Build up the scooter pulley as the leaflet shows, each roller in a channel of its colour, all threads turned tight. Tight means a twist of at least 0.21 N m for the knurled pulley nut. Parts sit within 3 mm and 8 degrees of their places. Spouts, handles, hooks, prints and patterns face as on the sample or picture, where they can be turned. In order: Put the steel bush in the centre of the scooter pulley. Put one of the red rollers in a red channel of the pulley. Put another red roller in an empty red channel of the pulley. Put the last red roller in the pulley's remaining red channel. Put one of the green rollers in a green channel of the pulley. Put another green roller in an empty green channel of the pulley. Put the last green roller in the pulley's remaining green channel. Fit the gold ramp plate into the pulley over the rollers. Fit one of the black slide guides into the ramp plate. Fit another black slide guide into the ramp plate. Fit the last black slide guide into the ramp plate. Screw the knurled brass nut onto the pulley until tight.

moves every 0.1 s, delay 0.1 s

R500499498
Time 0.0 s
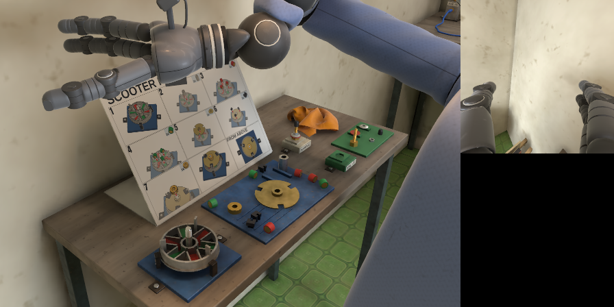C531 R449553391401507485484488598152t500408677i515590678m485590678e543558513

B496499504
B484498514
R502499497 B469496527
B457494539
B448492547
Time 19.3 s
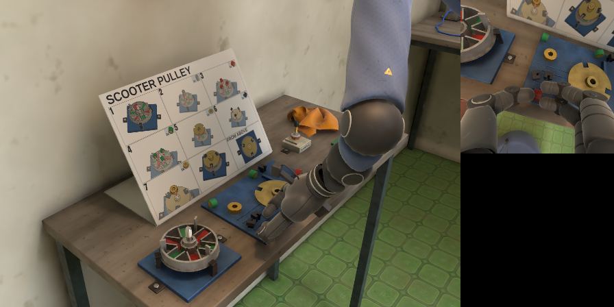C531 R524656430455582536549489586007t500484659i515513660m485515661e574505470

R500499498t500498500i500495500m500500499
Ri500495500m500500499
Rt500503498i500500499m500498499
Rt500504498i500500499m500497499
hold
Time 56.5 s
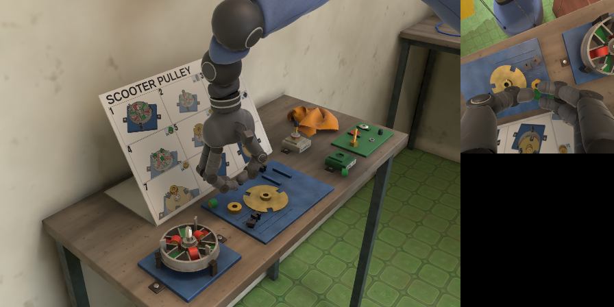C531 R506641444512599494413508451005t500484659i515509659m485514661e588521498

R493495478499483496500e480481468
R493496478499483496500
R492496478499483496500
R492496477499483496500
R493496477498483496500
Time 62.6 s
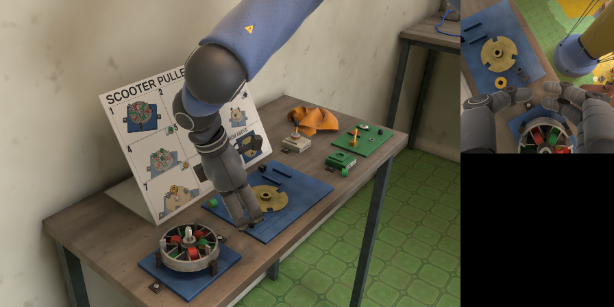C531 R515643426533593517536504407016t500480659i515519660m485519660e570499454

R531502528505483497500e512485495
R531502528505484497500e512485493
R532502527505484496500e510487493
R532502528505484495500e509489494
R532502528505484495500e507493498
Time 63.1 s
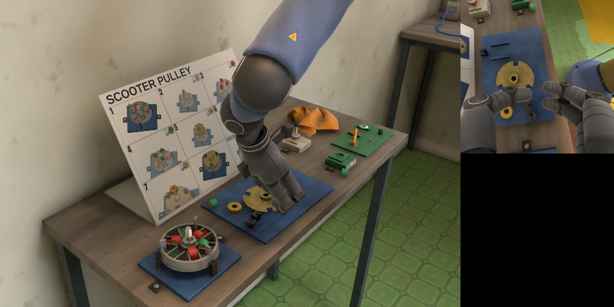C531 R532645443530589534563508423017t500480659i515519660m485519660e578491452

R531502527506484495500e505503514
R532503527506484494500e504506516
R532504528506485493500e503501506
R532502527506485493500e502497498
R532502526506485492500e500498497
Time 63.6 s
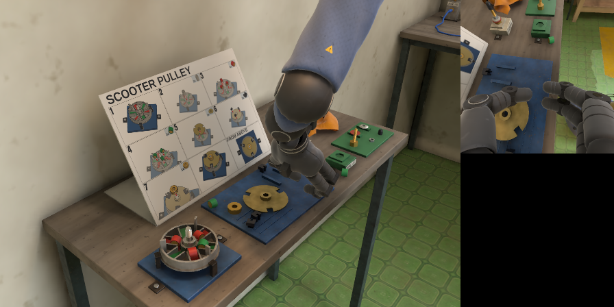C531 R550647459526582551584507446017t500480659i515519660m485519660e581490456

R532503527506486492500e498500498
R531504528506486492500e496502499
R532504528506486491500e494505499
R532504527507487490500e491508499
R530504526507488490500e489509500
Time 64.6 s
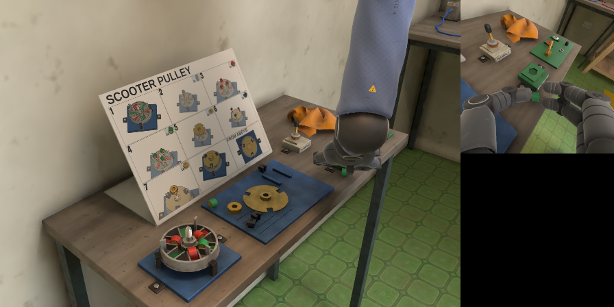C531 R578652485521564574598487484017t500480659i515519660m485519660e576495456

hold
hold
hold
R500504499
R499510499500501500500
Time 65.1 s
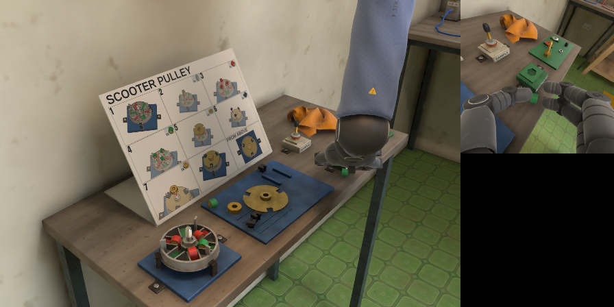C531 R578653485521564574598486484017t500480659i515519660m485519660e575496456

R499513499
R499512499t500505500i500495500m500496500
R500508499t500506500m500495500
R500503499i500494500m500495500
Rt500504500i500494500m500495500
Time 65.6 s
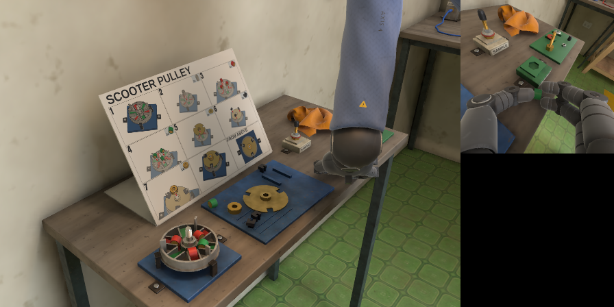C531 R577659485522564573598486483007t500485659i515514660m485515660e570501457

Rt500499500i500494500m500499500
Ri500494499m500500499
Rt500501498i500500499m500497498
Rt500504498i500500499m500496499
Rm500496499
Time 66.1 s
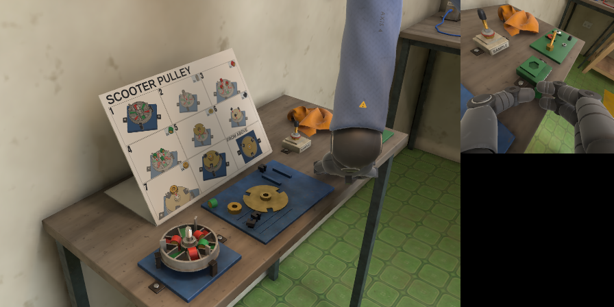C531 R577659485522564573598486483005t500485659i515509660m485515660e570501458

hold
hold
R500497499
R500493499
R501488498
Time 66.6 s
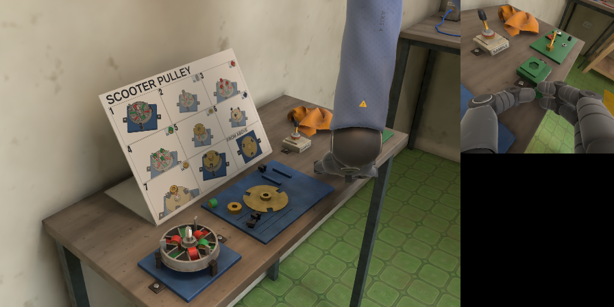C531 R577657486522564573598486483004t500485659i515509659m485515661e571500457

R501485498
R500489499
hold
hold
hold
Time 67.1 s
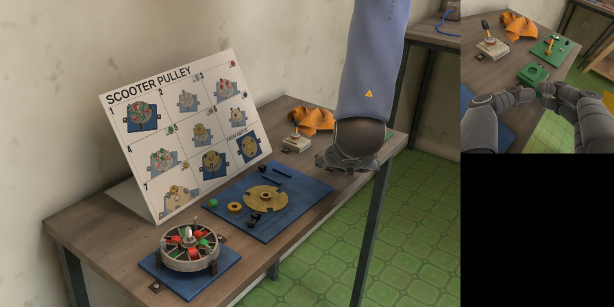C531 R577654486521564573598486483004t500485659i515509659m485515661e574497457

hold
R494494493499499500500
R486490488498498500500
R475488481496496500500e511486493
R466487475493495500500t500502499m500495497e514484493
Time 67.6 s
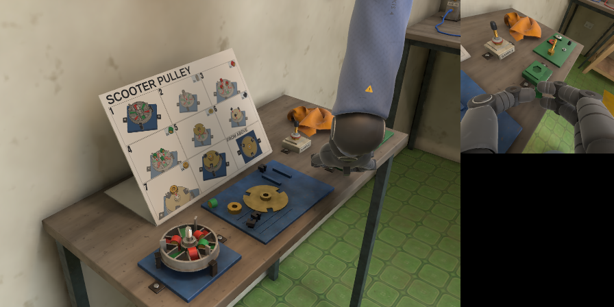C531 R571651481519567572598486487004t500485659i515509659m485515661e577493455

R462486471492494500500e515485495
R459486470492493501500e513488497
R458488469492493501500e511491498
R458488469492493502500e509493499
R458489469492493502500e507495500
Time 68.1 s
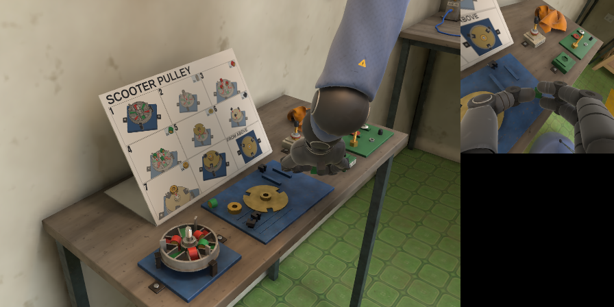C531 R549644465510577563599486501004t500485659i515509659m485515661e583486451

R458489469492492502500e504496500
R458490470492492502500e502498500
R458490469492492502500
R458491469493492502500
R458492470493492503500e496503499
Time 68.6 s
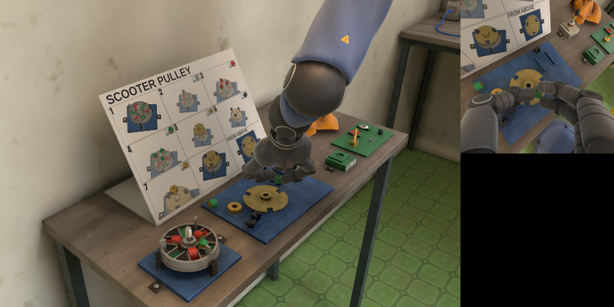C531 R525639449500585552598490517004t500485659i515509659m485515661e583485449

R457493469493492503500e495504499
R458493469493492503500e493506500
R458495469493491503500e491507500
R458497469494491504500e489508500
R458499469494491504500e487511500
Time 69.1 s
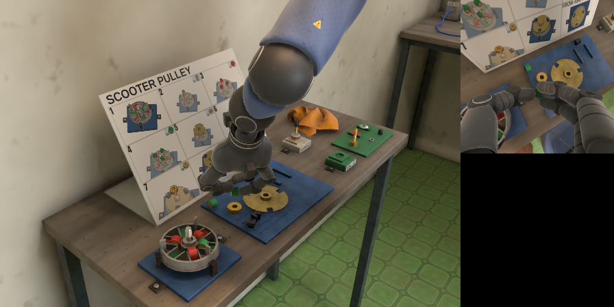C531 R501637432488591541595498532004t500485659i515509659m485515661e578487446

R459501469494491504500e485513500
R462506472495492504500e483515500
R467511476495493504500e482517501
R478514484
R489514491498498502500
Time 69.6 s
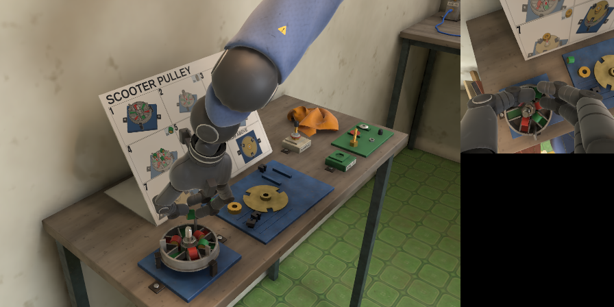C531 R482641419479593531590506544004t500485659i515509659m485515661e570494445

R497508496
R500502499
R501499499500499501500
hold
hold
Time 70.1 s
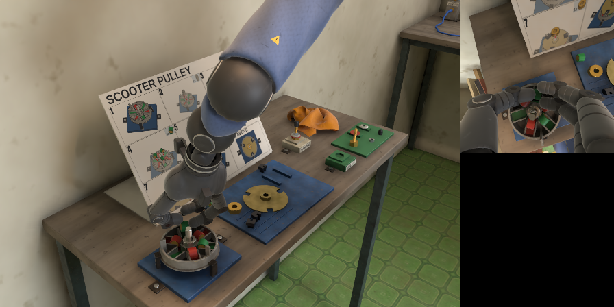C531 R481644418477593530589508545004t500485659i515509659m485515661e569496446

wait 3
R501500499
hold
R500499499
hold
hold
R499502498
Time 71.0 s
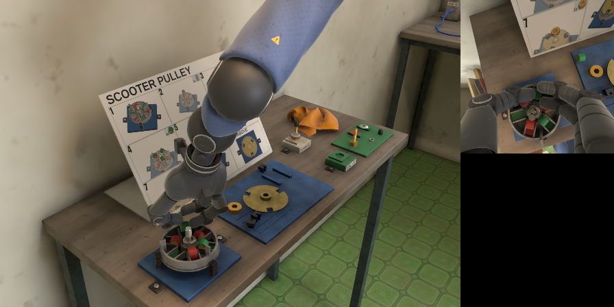C531 R481644418477593530589508545004t500485659i515509659m485515661e569496446

R499504497500500499500
R499504498
R500503499
R502502499501500500500
R503501500501500499500
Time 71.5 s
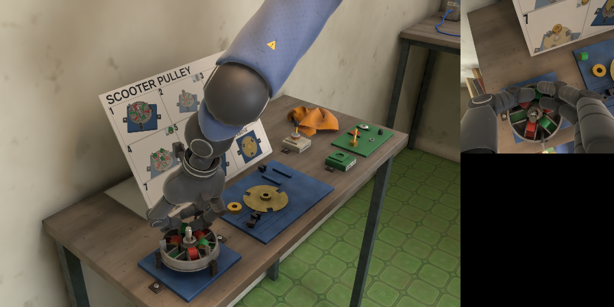C531 R481646418478593530589507545004t500485659i515509659m485515661e567497445

R502501499501500497500
R500501499502500495500
R498501498502500494500
R498501497502500495500
hold
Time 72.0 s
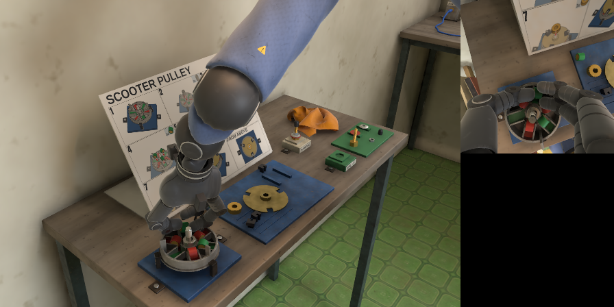C531 R481646418486594532589498545005t500485659i515509659m485515660e564498441

hold
hold
Rt500501500m500497499
Rt500501500m500499500
Rt500498500i500502500m500502500
Rt500497500i500503500m500503500
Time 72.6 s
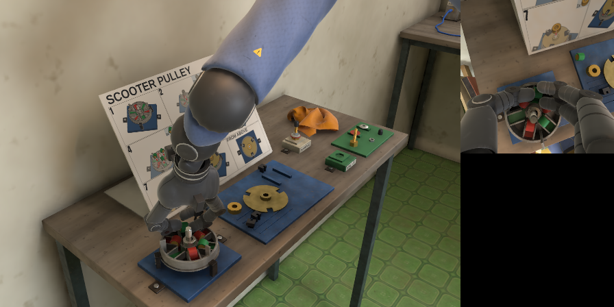C531 R481646418486594532589498545005t500484660i515509659m485515660e564498441

Rt500495500i500505500m500505500
Rt500497500
Rm500505501
hold
Rm500504502
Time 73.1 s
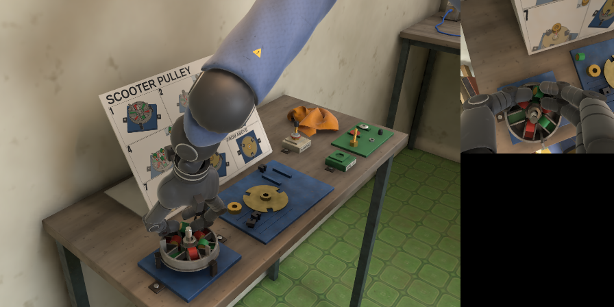C531 R481647418486594532589498545013t500480659i515514659m485518659e564498440

R500499499m500504502
hold
hold
R501495499499501499500t500496499i500507500m500507501
R502490500497502498500t500488501i500516501m500516501
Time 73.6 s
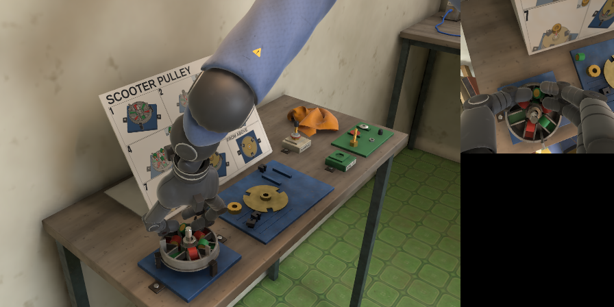C531 R481646418487594532589497545017t500479659i515515659m485522661e564498441

R503489501495503497500t500488501m500512500
R504491501493504496500t500492500i500510500m500505499
R504494501491505495500m500499499
R504497501490505495500m500497499e504508524
R504499501489505494500t500500499i500501500
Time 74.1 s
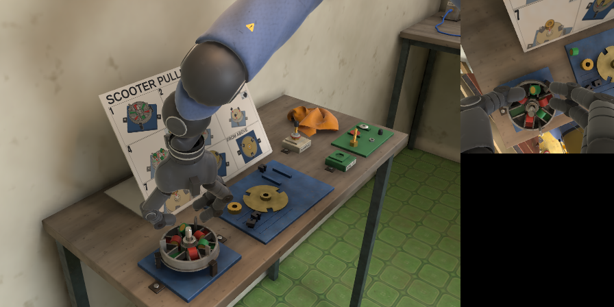C531 R483642419496598519592496538041t500468659i515530660m485532660e568499451

R504501501490505494500m500499500
R504503501491504494500
R504504500493504495500
R502505500495503496500
R501505499497502498500
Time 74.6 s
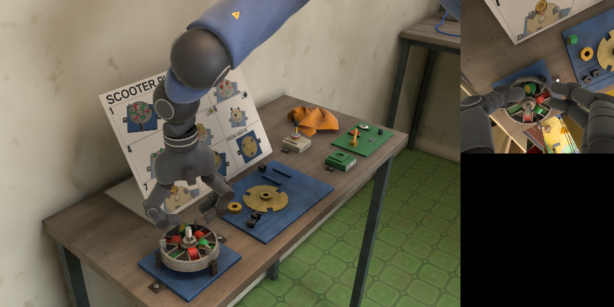C531 R485644419507600504594493532040t500468658i515530660m485531660e568505461

R501504499498501499500
hold
hold
hold
R501500498
R501502498500499500500
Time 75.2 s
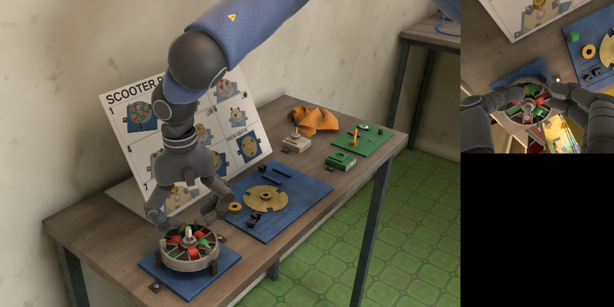C531 R485646419508600502595492532040t500468658i515530660m485531660e568507463

R500504498
R500504499
R501503499
R501502499
R501502498
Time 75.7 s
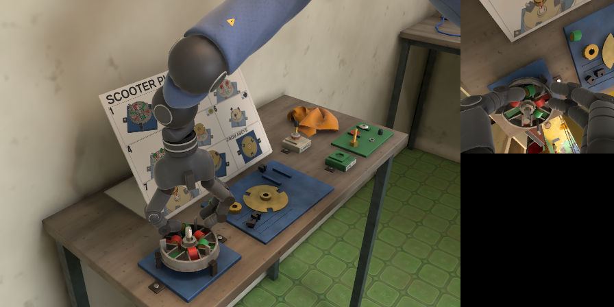C531 R485648419508600502594492532040t500468658i515530660m485531660e567508463

R501502498
R502501499
R501500499
R498498498
R496497497
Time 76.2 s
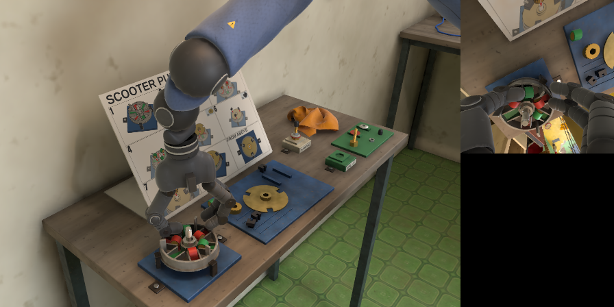C531 R486649419507600502594492532040t500468658i515530660m485531660e567509463

R497497497
hold
hold
hold
R500491499
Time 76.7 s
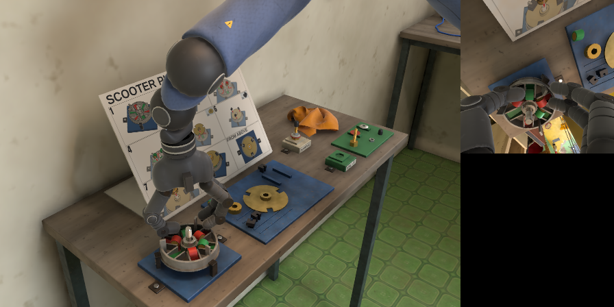C531 R485648419508600502594492532040t500468658i515530660m485531660e566509463

R500485500501499501500t500504500i500496500m500496500
R503487507504496504500t500512500i500489500m500488500
R506494514508493507500t500502500i500499500m500499500e511484494
R507499518511491509500t500501500i500498500m500498500e511483491
R507501518512490509500t500501500i500495500m500495500e509485491
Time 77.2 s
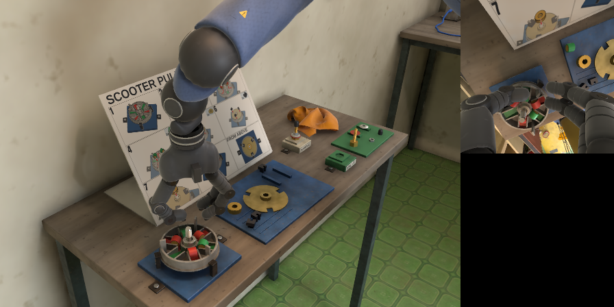C531 R486644425498599512591497540030t500473658i515526660m485526660e572501460

R507503518512490508500i500495500m500495500e507488492
R507503519512490508500t500504500i500495500m500495500e506489491
R508504519513490508500t500504500
R508503519513491508500
R507504518514491507500t500500499i500498499m500498499
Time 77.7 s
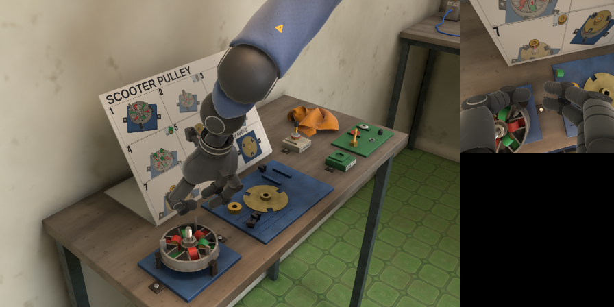C531 R490646436479592532582500557019t500478659i515519660m485520660e576494455

R507504519514491507500t500501500i500499500m500499500
R507504518514491507500t500500499m500498499e493503494
R508505519515492506500t500501500i500501500m500501500e489512504
R507506517514493505500m500501500e486519510
R505505514512494504500e486519510
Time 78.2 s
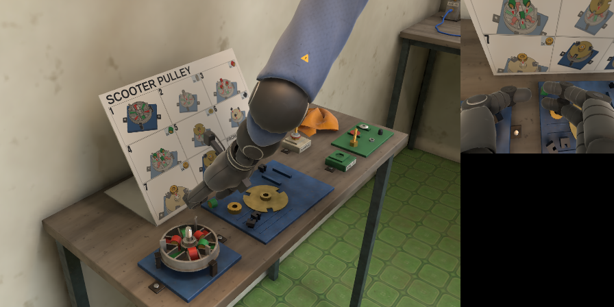C531 R493649447462578549573492568018t500479658i515519660m485519660e572497454

R504504510509496503500e487514503
R503504506507497502500
hold
hold
hold
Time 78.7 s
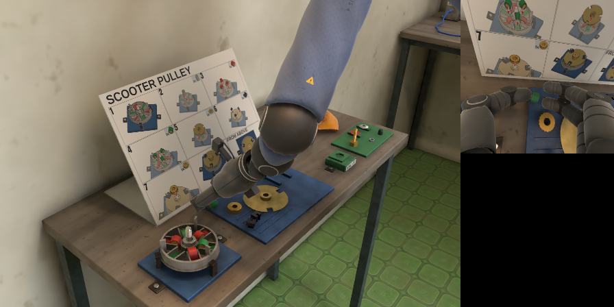C531 R494651451457572555570487571018t500479658i515519660m485519660e569501454

hold
R501503498
R501507498501501501500
R500509498
R500508498500501500500t500504500i500496500m500496500
R501506499t500505500m500495500
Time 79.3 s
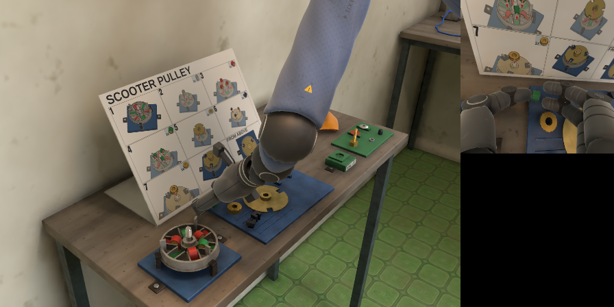C531 R494654451457571556570488570018t500479658i515519660m485519660e565503453

R501503499i500496500
Rt500503500i500495500m500495500
Rt500503500m500495500
Rt500498500i500495500m500499500
Ri500495500m500500499
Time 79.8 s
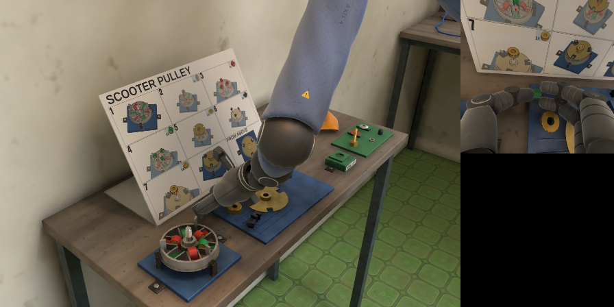C531 R494656451458572556571488570007t500484659i515513660m485514661e565504453

Ri500495500
Rt500501500i500501500m500499500
Rt500504499i500501499m500497499
Rt500506500i500498500m500495500
R500496499t500501500i500499500m500499500
